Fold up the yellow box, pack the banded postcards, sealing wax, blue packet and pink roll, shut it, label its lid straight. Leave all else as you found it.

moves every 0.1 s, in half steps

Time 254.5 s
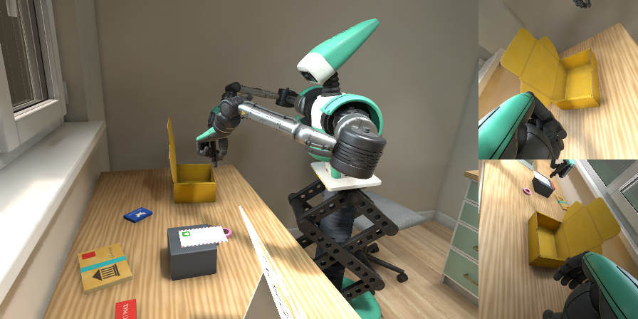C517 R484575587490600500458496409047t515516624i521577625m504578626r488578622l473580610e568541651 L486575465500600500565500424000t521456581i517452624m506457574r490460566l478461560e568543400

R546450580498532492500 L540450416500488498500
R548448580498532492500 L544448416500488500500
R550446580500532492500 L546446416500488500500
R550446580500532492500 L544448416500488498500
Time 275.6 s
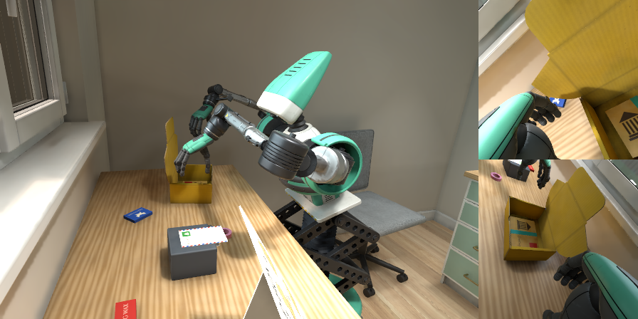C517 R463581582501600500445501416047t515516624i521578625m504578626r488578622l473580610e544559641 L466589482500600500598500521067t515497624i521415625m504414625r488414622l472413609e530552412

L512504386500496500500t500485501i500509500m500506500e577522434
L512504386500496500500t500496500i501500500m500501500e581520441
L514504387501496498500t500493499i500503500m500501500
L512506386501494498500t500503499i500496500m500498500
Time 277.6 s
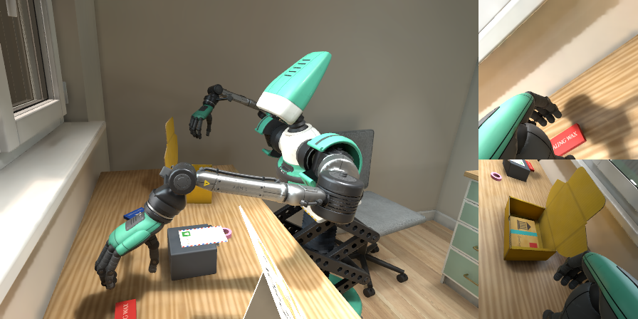C517 R463581582501600500445501416047t515516624i521578625m504578626r488578622l473580610e543559641 L451602369501600501594499534059t515490624i521416626m504416625r488415622l472413609e555567394

L480510435500498500500
hold
hold
hold
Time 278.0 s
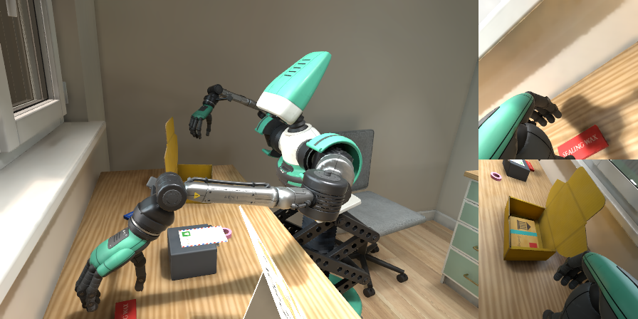C517 R463581582501600500445501416047t515516624i521578625m504578626r488578622l473580610e543559641 L448603361501600501594499535059t515490624i521416626m504416625r488415622l472413609e549567396

hold
hold
hold
L498498499
hold
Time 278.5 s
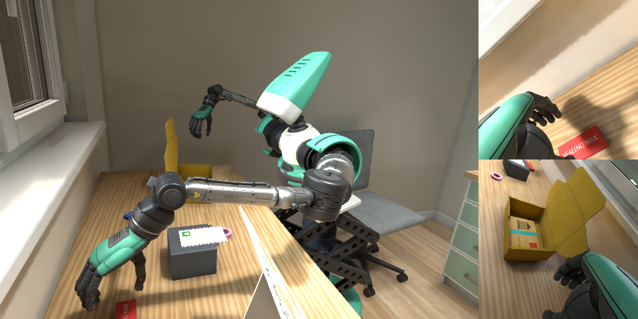C517 R463581582501600500445501416047t515516624i521578625m504578626r488578622l473580610e543559641 L448603360501600501594499535059t515490624i521416626m504416625r488415622l472413609e549567396

hold
hold
L506536502
L510570501500504500500
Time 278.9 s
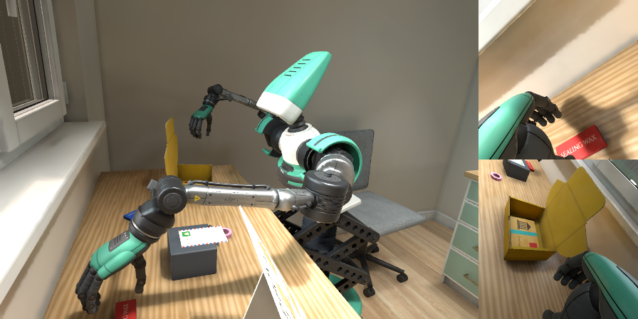C517 R463581582501600500445501416047t515516624i521578625m504578626r488578622l473580610e543559641 L448605361500600501594499535059t515490624i521416626m504416625r488415622l472413609e549568396

L510582501500504500500
L504562499
L502548501
L502538501e503506499
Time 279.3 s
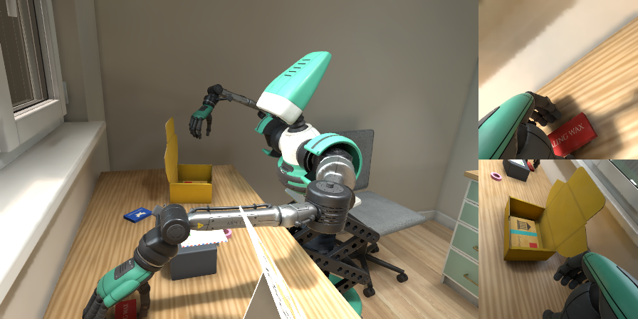C517 R463581582501600500445501416047t515516624i521578625m504578626r488578622l473580610e543559641 L450619361501600501594499533059t515490624i521416626m504416625r488415622l472413609e552573395

L502524501
hold
Lm500499500
hold
Lt500497500i500502500m500502500r500503500l500504500
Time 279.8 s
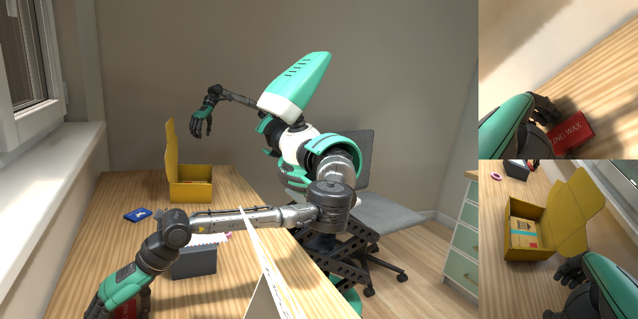C517 R463581582501600500445501416047t515516624i521578625m504578626r488578622l473580610e543559641 L450621361499600500594501533059t515490624i521416625m504416625r488415622l472413609e552573394

Lt500491500i500508500m500508500r500508500l500510500
Lt500488500i500512500m500512500r500512500l500513500
L502508501t500489500m500512500r500512500l500513500
Lt500490500i500512500m500511500r500512500l500513500
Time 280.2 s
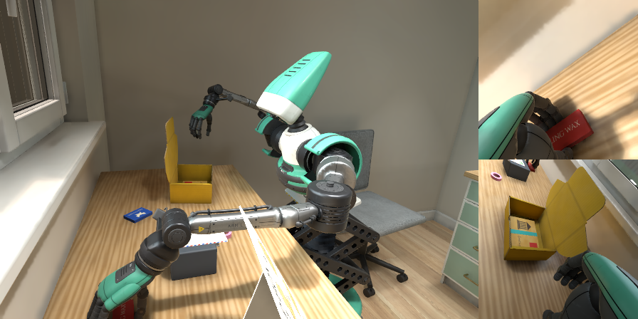C517 R463581582501600500445501416047t515516624i521578625m504578626r488578622l473580610e543559641 L449621361499600500594501533039t515480625i521424626m504428625r488428622l472429609e552573394

Lt500498500i500513499m500505500r500512500l500511500
Lt500503500i500513500m500498500r500499500l501505500
Lt500496499i500501499m500501499r500502499l501498500
Lt500486498i500502499m500503499r500503499
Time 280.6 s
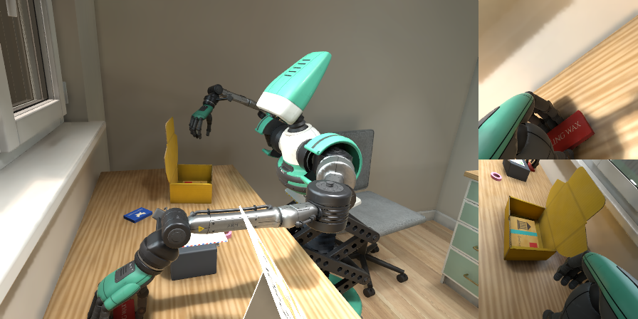C517 R463581582501600500445501416047t515516624i521578625m504578626r488578622l473580610e543559641 L449621361499600500594501533037t515482625i521430626m504429625r488431622l473435609e552573394

Lt501479496i500505498m500506499r500503499
Lt501480496i500508499
Lt500481496i500509498m500506499r500503499
Li500510498m500506498l500501500
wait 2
L503476499
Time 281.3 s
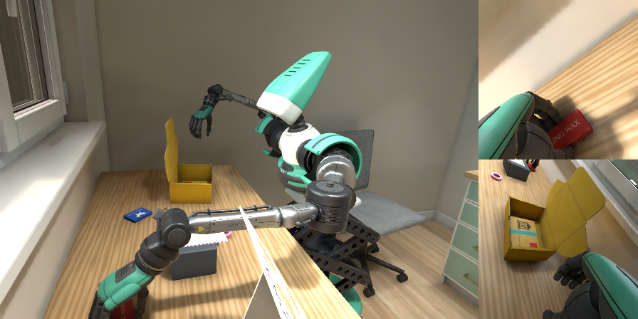C517 R463581582501600500445501416047t515516624i521578625m504578626r488578622l473580610e543559641 L449621361499600500594500533034t516479625i521429625m504430625r487431622l473434609e552573394

L503440499
L498402499
L499388502
L500384506500502500500
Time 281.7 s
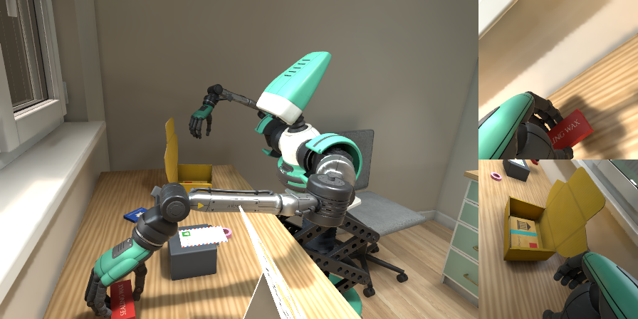C517 R463581582501600500445501416047t515516624i521578625m504578626r488578622l473580610e543559641 L450605361500600501594500533034t516479625i521429625m504430625r487431622l473434609e551569395

L504392516500506500500e493458508
L512426548500514500500
L518460583500524500500
L524486606501530498500
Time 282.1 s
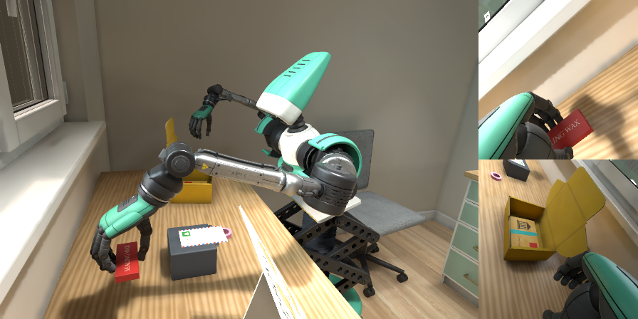C517 R463581582501600500445501416047t515516624i521578625m504578626r488578622l473580610e543560641 L452589370500600500597500524034t516479625i521430625m504430625r487431622l473434609e553563395

L525494610501534498500t499481495i500509498r501503499
L526498613501534498500
L524500612502534501500e530502492
L526500613502532501500
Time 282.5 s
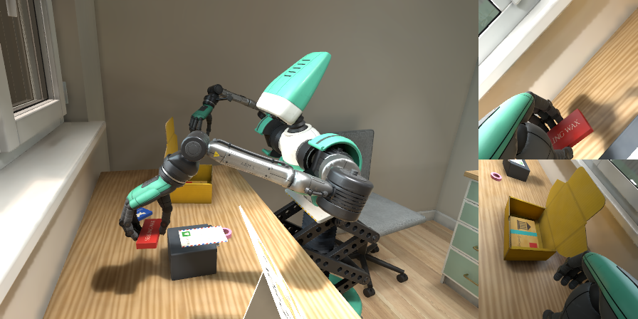C517 R463581582501600500445501416047t515516624i521578625m504578626r488578622l473580610e543560641 L456588392500600499600500502034t516479624i521429625m504430625r488431622l473434609e560565392

L526498613503532499500
L526500613503534499500
L524500612503534499500
L524500612502534501500
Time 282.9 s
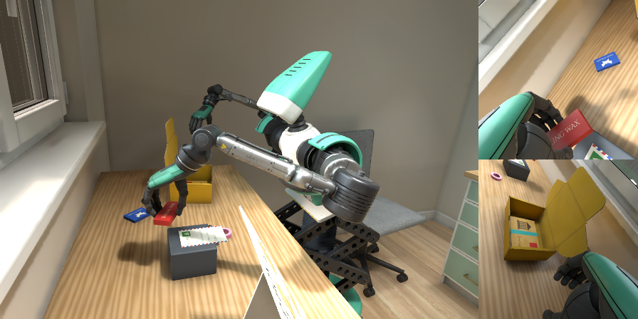C517 R463581582501600500445501416047t515516624i521578625m504578626r488578622l473580610e543559641 L462588415500600500598500479034t516479624i521429625m504430625r488431622l473434609e563565392

L524498612502532501500e493494502
L525496610503532499500t498482496e486492504
L525496610501532498500e482492505
L524498612500534500500e475494507
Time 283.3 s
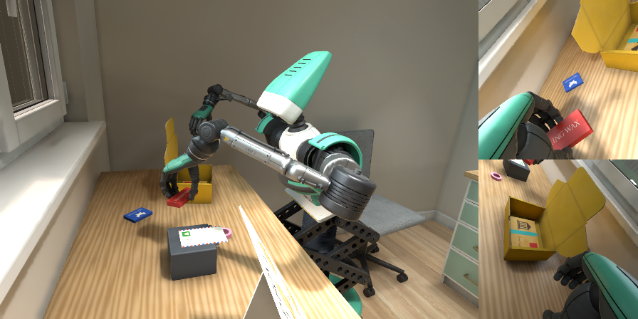C517 R463581582501600500445501416047t515516624i521578625m504578626r488578622l473580610e543559641 L467588437501600500590499457034t515479624i521430625m504430625r488431622l473434609e560564393

L522498611502534501500e467490511
L518500612503534499500
L509502612501534498500
L499508613500534500500
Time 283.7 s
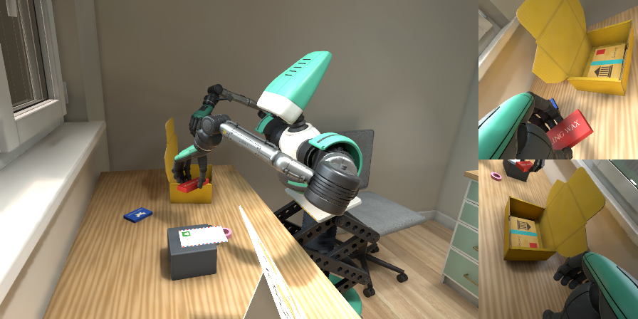C517 R463581582501600500445501416047t515516624i521578625m504578626r488578622l473580610e544559641 L470588457501600500579499439034t515479624i521430625m504430625r488431622l473434609e552562396

L490510612502536501500
L485512610502536501500e424494542
L483514610502536501500e422496549
L483514610500536500500e422496557
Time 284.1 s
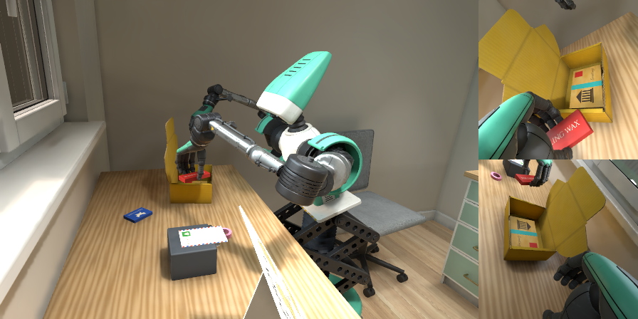C517 R463581582501600501445501416047t515516624i521578625m504578626r488578622l473580610e543559641 L467590483501600499559499419034t515479624i521430625m504430625r488431622l473434609e536561404

L480514611502536501500e422504564
L480512611502536501500e426504571
L481514609502536501500e427508580
L483512610500536500500e434508586
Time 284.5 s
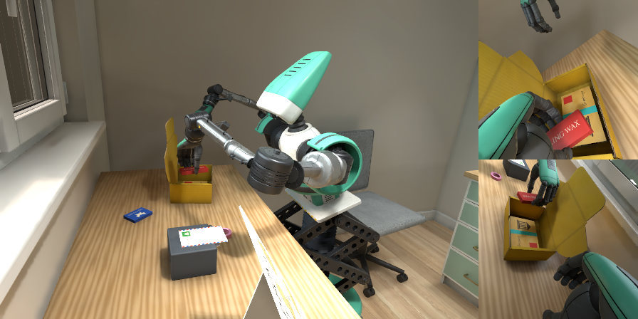C517 R463581582501600500445501416047t515516624i521578625m504578626r488578622l473580610e544559641 L463593505501600499536499407034t515479624i521430625m504430625r488431622l473434609e521562419

L483514610499536502500e438512594
L481514609501536503500e444512600
L483514602502534501500e455510599
L490508566502522501500
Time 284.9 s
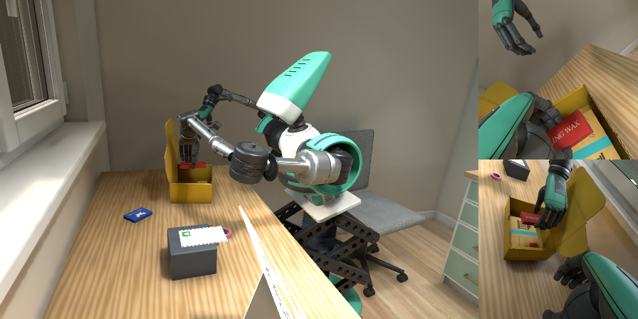C517 R463581582501600500445501416047t515516624i521578625m504578626r488578622l473580610e543559641 L460596527501600499511499401034t515479624i521430625m504430625r488431622l473434609e509564439

L498502527t500482496m501507498r500503499
L500498500
hold
L498504499
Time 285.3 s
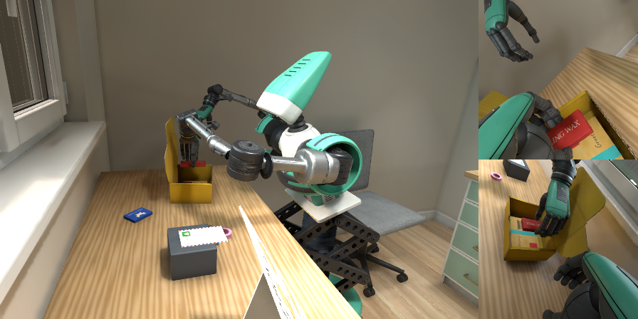C517 R463581582501600500445501416047t515516624i521578625m504578626r488578622l473580610e543559641 L459597531500600500508500400034t515479624i521430625m505430625r488431622l473434609e508565442

L495528503
L492556504
L493580502
L497586501e499538496
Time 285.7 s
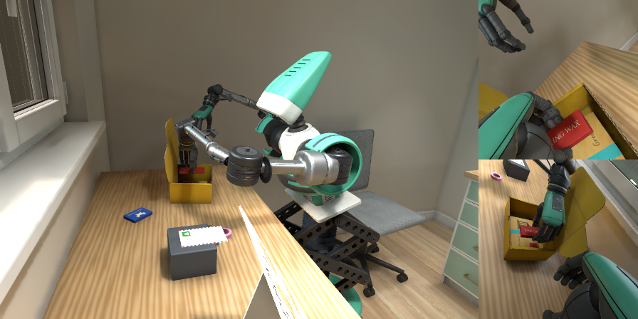C517 R463581582501600500445501416047t515516624i521578625m504578626r488578622l473580610e543559641 L458607531501600500508499400034t515479624i521430625m505430625r488431622l473434609e507570442

L500570500
L502546501
L502524501
hold
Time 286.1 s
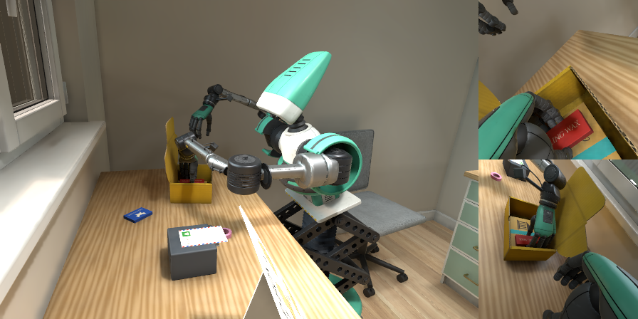C517 R463581582501600500445501416047t515516624i521578625m504578626r488578622l473580610e543559641 L458617531501600500508500400034t515479624i521430625m505430625r488431621l473434609e508575442

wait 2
Lt500491498i500504499m500504499r500501500
Lt500499500i500500501m500501500r500501500
Lt500501500i500499500m500499500r500499500l500499500
Lt500501500i500498500m500498500r500498500l500498500
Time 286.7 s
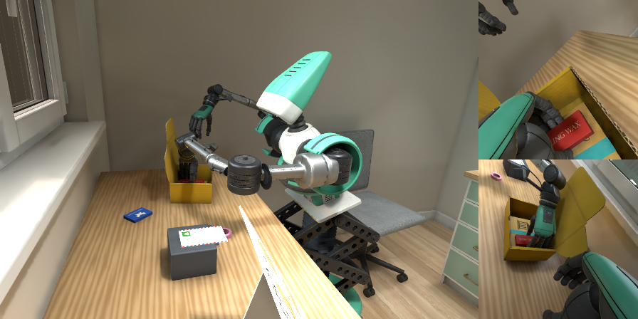C517 R463581582501600500445501416047t515516624i521578625m504578626r488578622l473580610e543559641 L458617531500600500508500400038t515482625i521429625m505430625r488430622l473434609e508575442

Lt500501500i500497500m500497500r500497500l500497500
Lt500501500i500496500m500496500r500497500l500496500
Lt500507500i500489500m500489500r500490500l500488500
Lt500508500i500487500m500487500l500486500
Lt500507500i500488500m499488500r500493500l500489500
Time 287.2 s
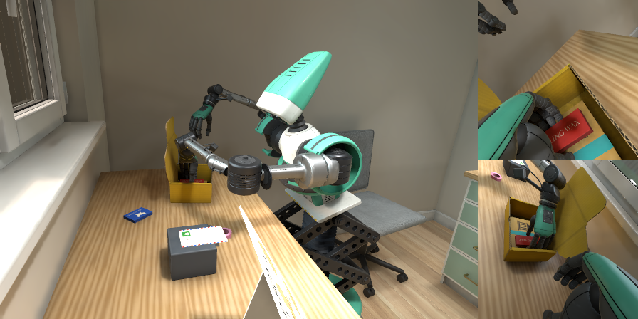C517 R463581582501600500445501416047t515516624i521578625m504578626r488578622l473580610e543559641 L458617531500600500508500400052t515488625i521421625m505421625r487421622l473422609e508575442

Lt500501500i500492500m499492500
Lt500498500m499494500l500498500
Li500499500
L500500500i500503500m500498501
Lt501494499m500500501
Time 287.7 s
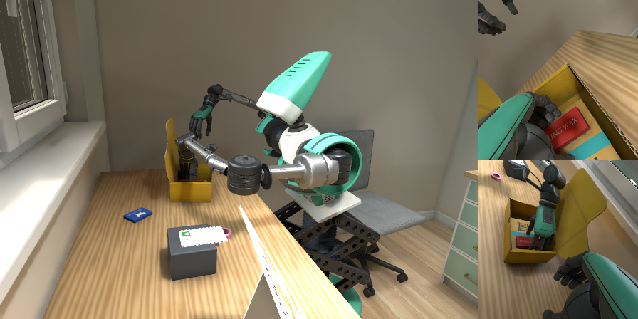C517 R463581582501600500445501416047t515516624i521578625m504578626r488578622l473580610e543559641 L458617531500600500508500400059t515488625i521414625m504415625r487418622l472416609e508575442

L500492500t501491499i500504500m500502500
L500474500t501491499i500504500m500503500
L500452500t500504500i500502500m500503500
L500434500t499507501
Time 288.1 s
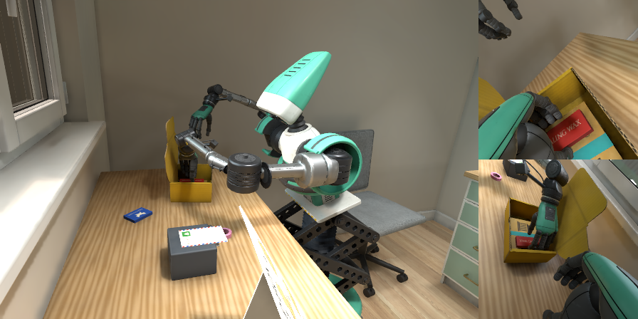C517 R463581582501600500445501416047t515516624i521578625m504578626r488578622l473580610e543559641 L458613531500600500508500400048t516481624i521419625m504418625r487418622l472416609e508573442

L500426500e500460508
L500420500e498456512
L500434500e502466507
L500466500
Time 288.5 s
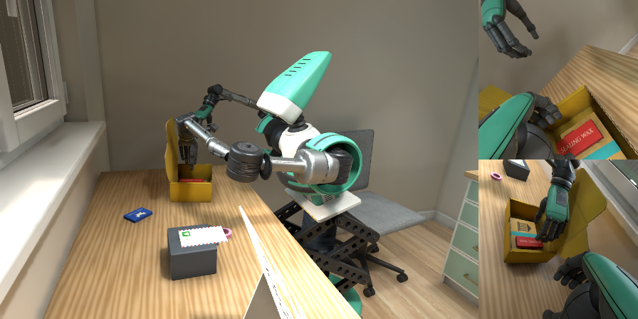C517 R463581582501600500445501416047t515516624i521578625m504578626r488578622l473580610e543559641 L458598531500600500508500400054t515488625i521419625m504418625r487418622l472416609e508565443

hold
hold
hold
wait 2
L503500499
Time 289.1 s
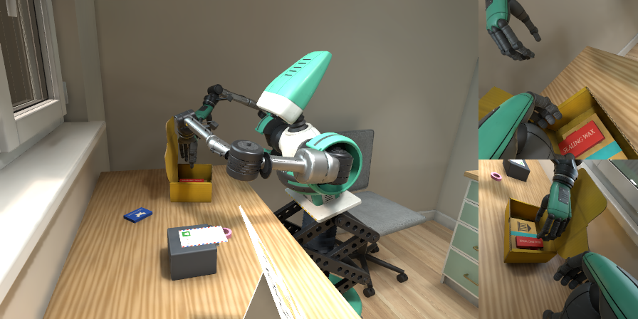C517 R463581582501600500445501416047t515516624i521578625m504578626r488578622l473580610e544559641 L458597531500600500508500400054t515488625i521419625m504418625r487418622l472416609e508565444

hold
hold
hold
L508470480500492500500t500506500i500494500m500494500r500494500l500494500
L514444454500484500500t500511500i500489500m500489500r500488500l500490498
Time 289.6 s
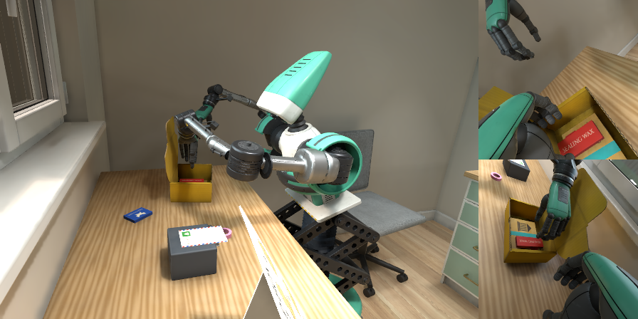C517 R463581582501600500445501416047t515516624i521578625m504578626r488578622l473580610e544559641 L458596530501600500510500400057t515489625i521417625m504417625r487417622l472414609e508564442

L519448424500476500500t500511500i500489500m500489500r500489500l500491498
L523476405500474500500e542486412
L522492394500472500500e555490402
L521494391500472500500
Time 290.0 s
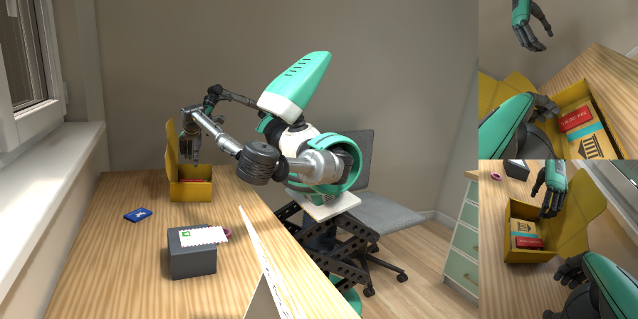C517 R463581582501600500445501416047t515516624i521578625m504578626r488578622l473580610e544559641 L462589515500600500525500403078t515499625i521407625m504407625r487406622l472406607e517561425

L521496391498472499500l500499500
L523496392499472497500
L521494391499472497500e572502430
L515494391500472500500e574504437
